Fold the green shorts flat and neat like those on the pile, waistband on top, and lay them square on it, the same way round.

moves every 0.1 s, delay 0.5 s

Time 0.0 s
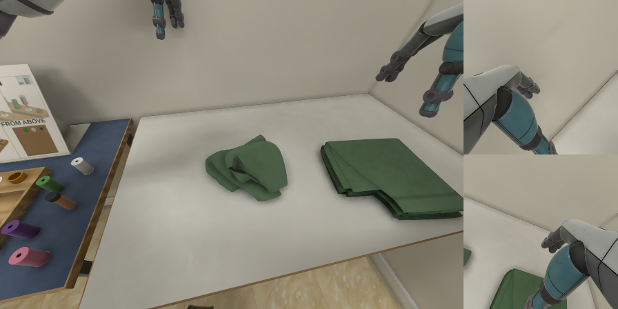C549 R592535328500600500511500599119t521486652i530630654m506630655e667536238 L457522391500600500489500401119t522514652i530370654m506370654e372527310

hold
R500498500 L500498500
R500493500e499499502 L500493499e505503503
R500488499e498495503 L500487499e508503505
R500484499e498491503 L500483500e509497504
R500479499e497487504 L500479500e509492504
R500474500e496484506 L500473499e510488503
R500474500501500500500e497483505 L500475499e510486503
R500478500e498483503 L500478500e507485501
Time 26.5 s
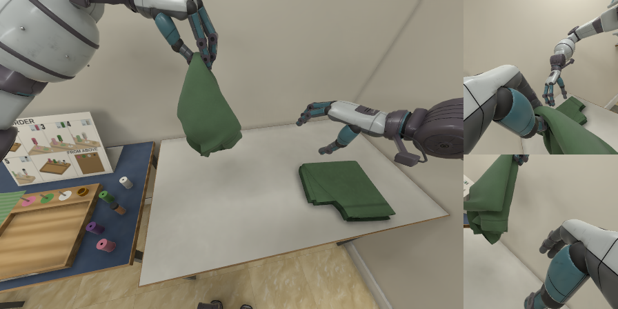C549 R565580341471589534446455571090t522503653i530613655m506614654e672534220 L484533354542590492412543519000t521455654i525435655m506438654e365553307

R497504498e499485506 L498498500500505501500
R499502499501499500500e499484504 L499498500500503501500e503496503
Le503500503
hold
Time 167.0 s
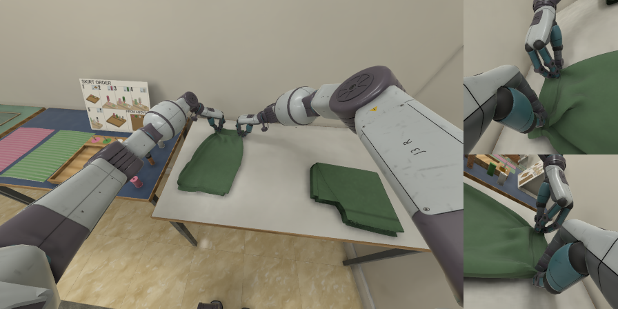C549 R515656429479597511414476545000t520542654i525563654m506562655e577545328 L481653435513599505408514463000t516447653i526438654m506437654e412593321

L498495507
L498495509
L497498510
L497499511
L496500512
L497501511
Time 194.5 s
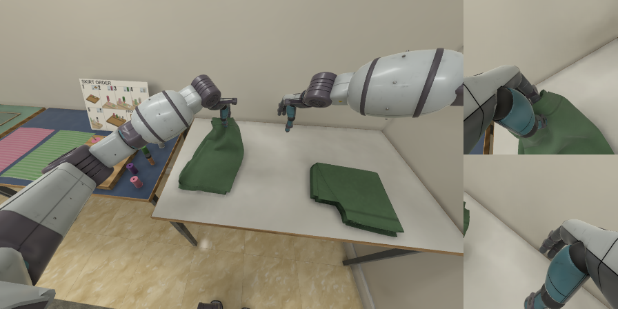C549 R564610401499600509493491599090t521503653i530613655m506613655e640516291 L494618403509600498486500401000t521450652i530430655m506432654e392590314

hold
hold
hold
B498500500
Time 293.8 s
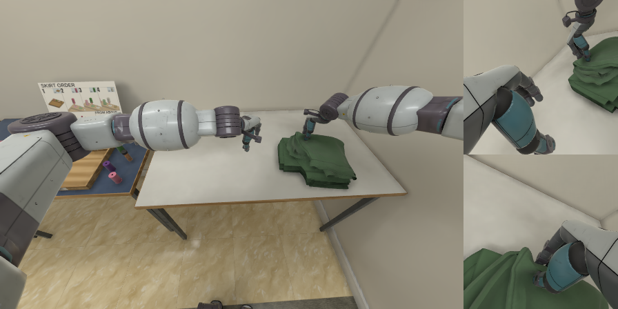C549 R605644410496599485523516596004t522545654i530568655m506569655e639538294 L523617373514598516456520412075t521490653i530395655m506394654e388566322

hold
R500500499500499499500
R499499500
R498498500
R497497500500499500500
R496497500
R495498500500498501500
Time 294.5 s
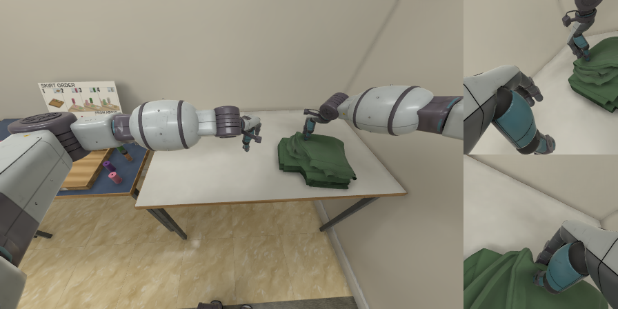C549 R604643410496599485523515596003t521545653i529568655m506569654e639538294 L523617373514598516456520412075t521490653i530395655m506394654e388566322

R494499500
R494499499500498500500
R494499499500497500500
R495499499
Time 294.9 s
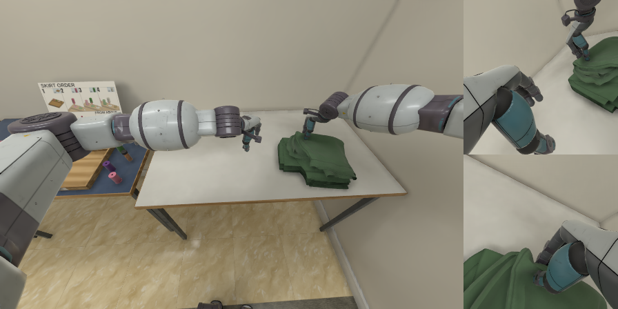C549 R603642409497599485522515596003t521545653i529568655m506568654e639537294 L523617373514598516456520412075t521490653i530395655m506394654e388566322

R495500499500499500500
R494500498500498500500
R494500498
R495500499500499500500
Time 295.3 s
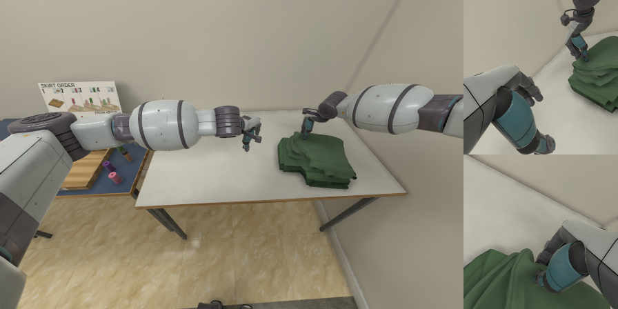C549 R601642409497599485518515597003t521545653i529568655m506568654e639537294 L523617373514598516456520412075t521490653i530395655m506394654e388566322

R495500499500498500500
R495500498
hold
R498500499
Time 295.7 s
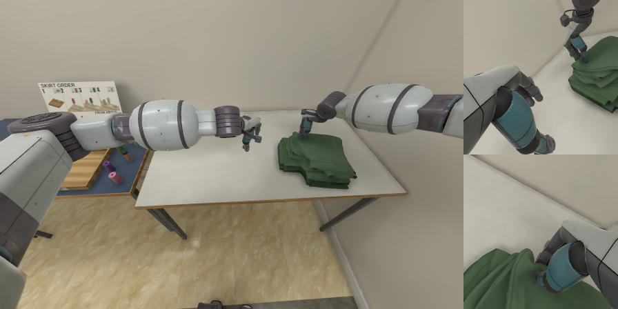C549 R599642408497599485516515597003t522545653i529568655m506568654e639537294 L523617373514598516456520412075t521490653i530395655m506394654e388566322

hold
hold
hold
R499500500
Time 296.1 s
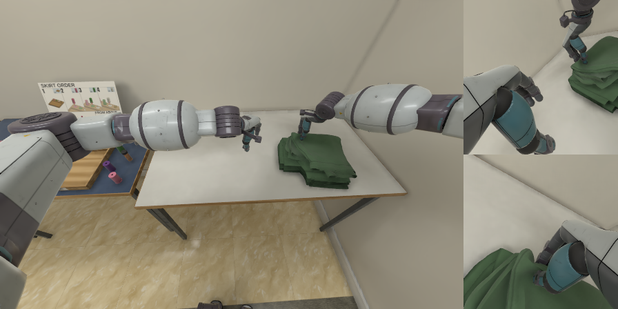C549 R597641408498599485514515598003t522545653i529568655m506568654e639537294 L523617373514598516456520412075t521490653i530395655m506394654e388566322

R498500500500499500500
R497500499
R497500498500499500500
R496500498500499500500
R495500498499498500500
R494500497
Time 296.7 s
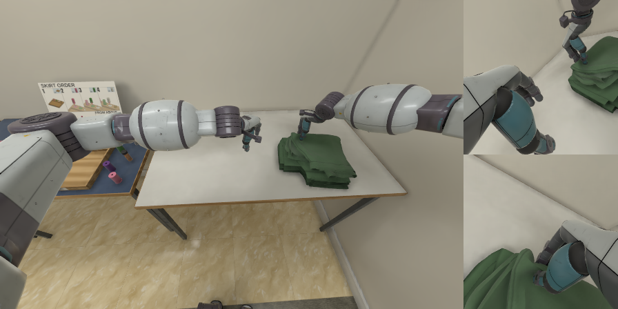C549 R596641408498599485514515598003t522545653i529568655m506568654e639537294 L523617373514598516456520412075t521490653i530395655m506394654e388566322

R494500497500499500500
R495500497500498500500
R495500497e499496501
R495500498500499500500
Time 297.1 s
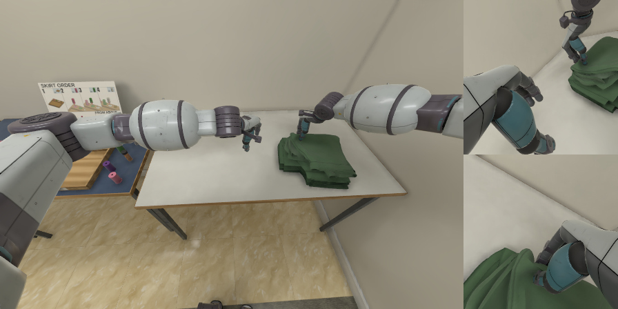C549 R595642407498599484512516598003t522545653i529568655m506568654e639537294 L523617373514598516456520412075t521490653i530395655m506394654e388566322

R494500498500498500500
R494501498
R495500498500499500500
R495500497500498500500
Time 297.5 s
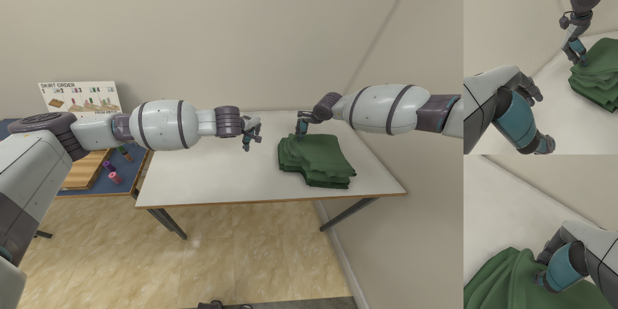C549 R593641406499599484510516598003t522545653i529568655m506568654e639536294 L523617373514598516456520412075t521490653i530395655m506394654e388566322

R495500497
R495500497500499501500
R495500498500499501500
R497500499500499500500
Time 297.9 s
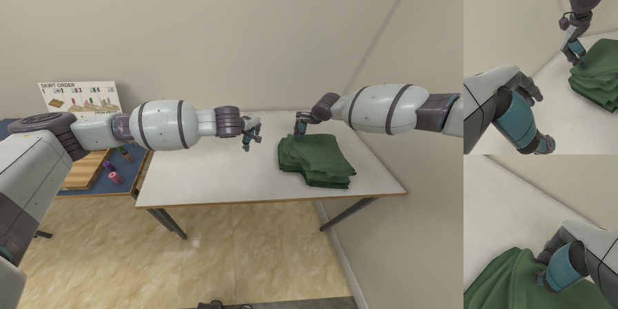C549 R590642405499599484508516598003t522545653i529568655m506568654e639536295 L523617373514598516456520412075t521490653i530395655m506394654e388566322

hold
R499500500
hold
hold
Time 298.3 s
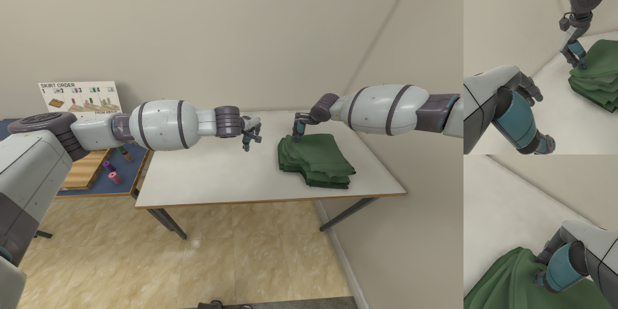C549 R588642404499599484505516599003t522545653i529568655m506568654e639536294 L523617373514598516456520412075t521490653i530395655m506395654e388566322

hold
Rt502525491i500483493m500492497
R500500501t501512495i501495496m500501498
R500499502t500491499i501513499m500512499
R499499503t500480501i500525501m500517500
R499499504t500477501i500520500m500516500
R500499504t500485501i500512500m500513501
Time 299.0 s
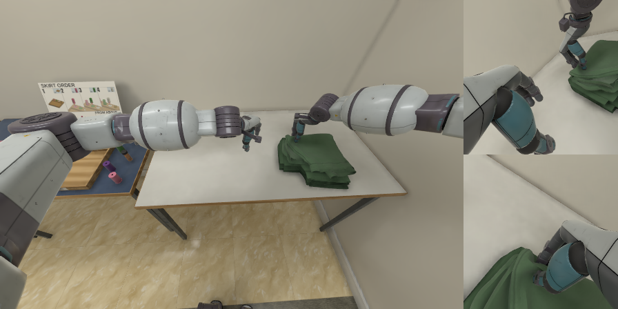C549 R588642404499599484505516599003t522545653i529568655m506568654e639536294 L523617373514598516456520412075t521490653i530395655m506394654e388566322

R500499504t500495500i500502500
R500499504m500503500
R500499504t500501500
R500499504
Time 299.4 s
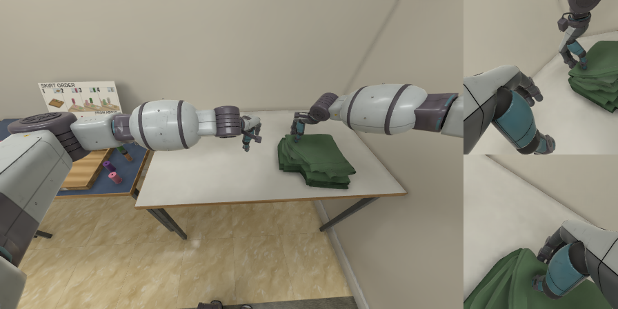C549 R588641405499599484505516599038t522529654i530589655m506585654e638536295 L523617373514598516456520412075t521490653i530395655m506394654e388566322

R500499504
R500499503
R500500502
R500500502
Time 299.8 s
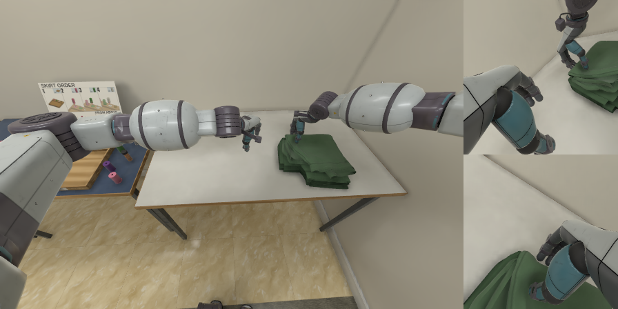C549 R588641407499599484505516599047t522524653i530591655m506591654e637536296 L523617373514598516456520412075t521490653i530395655m506394654e388566322

hold
hold
hold
R500497500
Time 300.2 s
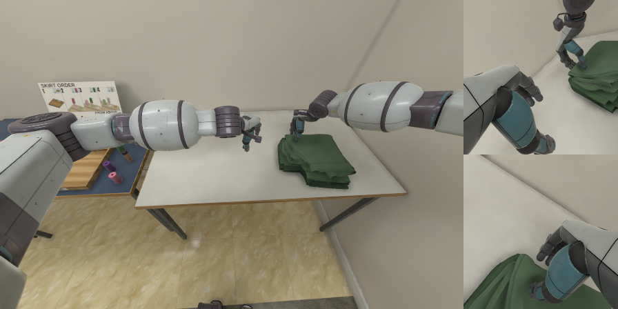C549 R588640408499599484505516599047t522524653i530591655m506591654e636536297 L523617373514598516456520412075t521490653i530395655m506394654e388566322

R500493501
R501488503
R502483503
R503478502
R505475500500501500500
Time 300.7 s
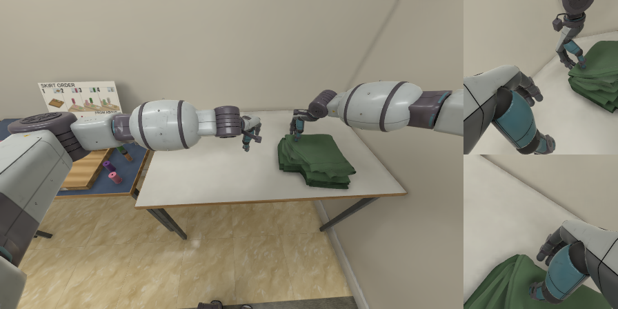C549 R588640408499599484505516599047t522524653i530591655m506591654e636536297 L523617373514598516456520412075t521490653i530395655m506394654e388566322

R509476498500502500500e506486493
R512478496
R516480496500502500500
R519483495499503500500
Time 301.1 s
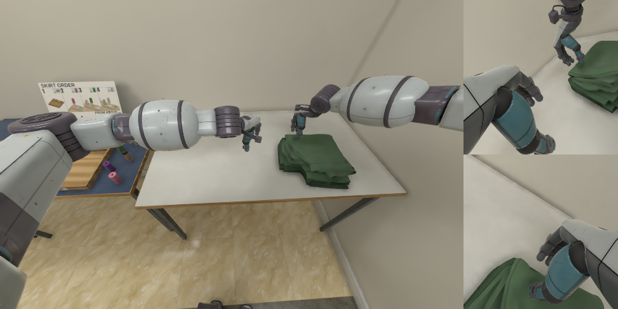C549 R589633409499599485505515599047t522524653i530591655m506591654e637533296 L523617373514598516456520412075t521490653i530395655m506394654e388566321

R521486494 L500500500
R522488494500502500500
R523490494500502500500
R524490494500502500500
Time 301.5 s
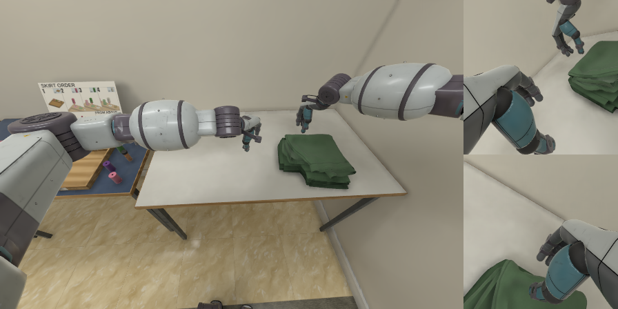C549 R594623408499599485508515599047t522524653i530591655m506591654e641528292 L523617373514598516456520412075t521490653i530395655m506394654e388566322

R524491494500502500500
R524492494500502500500e509495487
R524494494500502500500e507494490
R525495494499502500500e508499488
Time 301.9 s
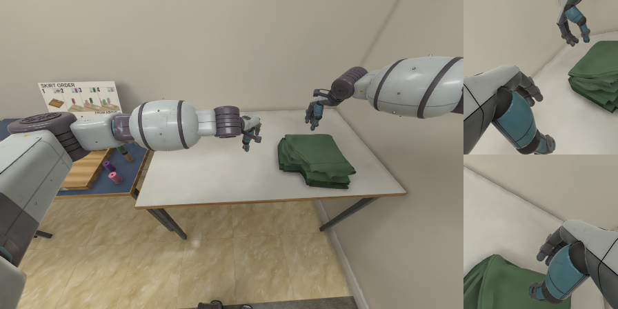C549 R603617405498599485511515598047t522524653i530591655m506591654e645526286 L523617373514598516456520412075t521490653i530395655m506394654e388566322

R525495494500502500500e508500489
R525497494500502500500
R526498494
R525498494500501500500
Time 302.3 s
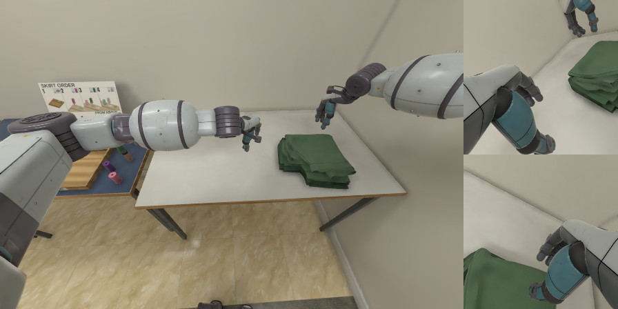C549 R614614403498599485514515598047t522524653i530591655m506591654e650525281 L523617373514598516456520412075t521490653i530395655m506394654e388566322

R523498494500502500500
R519499495
R513500497
R508501498
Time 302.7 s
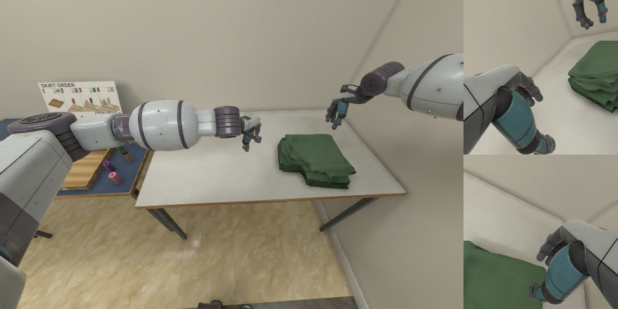C549 R625612400497599485516516597047t522524653i530591655m506591654e653525276 L523617373514598516456520412075t521490653i530395655m506394654e388566322

R504500499
hold
hold
hold
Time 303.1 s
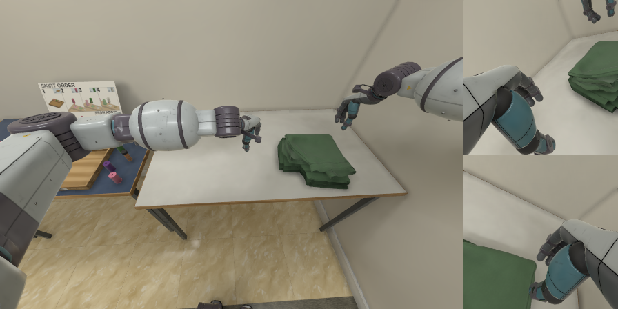C549 R633612398497599485518515597047t522524653i530591655m506591654e655526272 L523617373514598516456520412075t521490653i530395655m506394654e388566322

Lt500501500i500498500m500501500
Lt500506501i498492501m500513497
Lt500514501i495484501m501540475
Lt500518499i493484499m502546453
Lt500517498i494486497m503532448
Lm502512466
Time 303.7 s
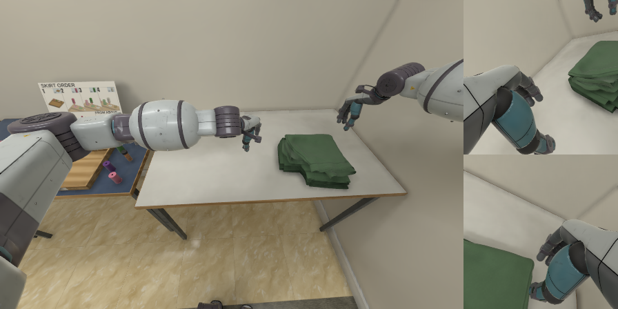C549 R634612398497599485518516597047t522524653i530591655m506591654e656526271 L523617373514598516456520412075t521490653i530395655m506395654e388566322

hold
Lm500501495
Lm500500498
hold
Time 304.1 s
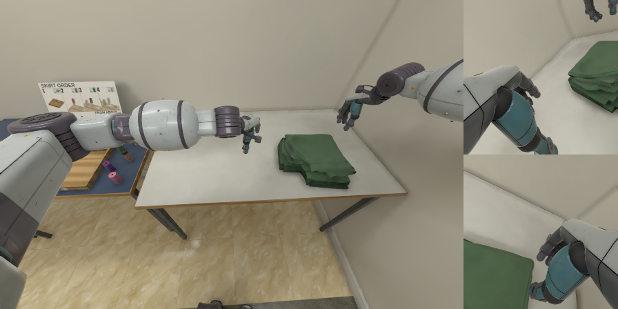C549 R634612398497599485518516597047t522524653i530591655m506591654e656526271 L523617373514598516456520412076t521506654i524378655m507440617e388566322

hold
hold
hold
hold
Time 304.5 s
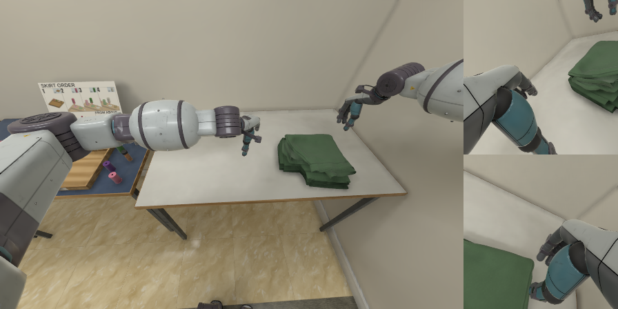C549 R634612398497599485518516597047t522524653i530591655m506591654e656526271 L523617373514598516456520412084t521514652i522372653m509446593e388566322

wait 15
Lt500497501i500501500
L503500498500501500500t501492501i500504501
L508500497500503501500t501489501i500506501
L515501494500504501500t500488501i499506500e510497507
R500500500500501500500 L521501491500506502500t500489500i500506499
L526502488500508503500t500489500i500504498
L530502487500508503500t500489500
L531503487500508503500t500489500i500504499e525499512
L531503488500509503500t500489500i500507500e525496511
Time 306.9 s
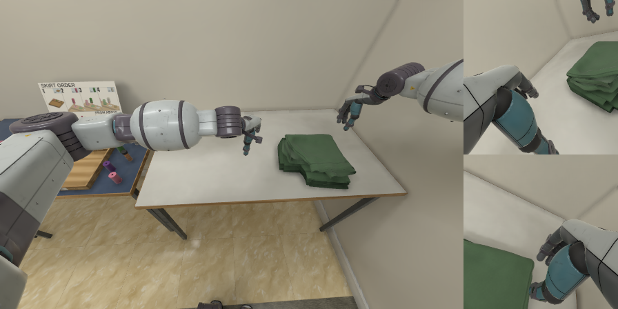C549 R634612398497599485518516597047t522524653i530591655m506591654e656526272 L525617372514598515454520414069t522504653i522382656m509446593e391566323

L531504488500509503500t500491500i500509500e526497511
L531504488500509502500t500491500i500510500e527498510
R500501500 L531505489500509502500t500493500i500511500e527499510
L532504490500509503500t500499500i500511500e528497509
